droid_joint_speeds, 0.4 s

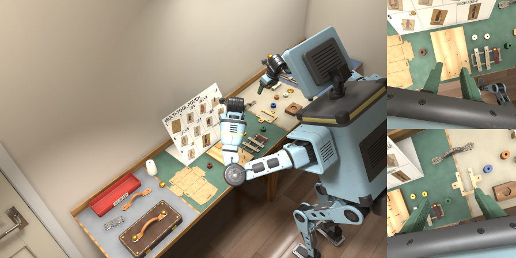R joints 126 12 -75 93 -102 103 79, 531 -5 1069, 34 -1 -94, -1 -100 0, 82. L joints 90 66 -27 122 -91 109 28, 448 350 1073, 34 -11 -93, -33 -95 0, 33. Torso joints 392. Base. Camera -452 1165 2213, 61 -41 -68, -63 -77 -11

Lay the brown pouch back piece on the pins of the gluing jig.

[0.00, 0.00, 0.00, 0.00, 0.00, 0.00, 0.00, 0.25, 0.00, 0.00, 0.00, 0.00, 0.00, 0.00, 0.00, 0.70, 0.000, 0.007, -0.029, 0.005]
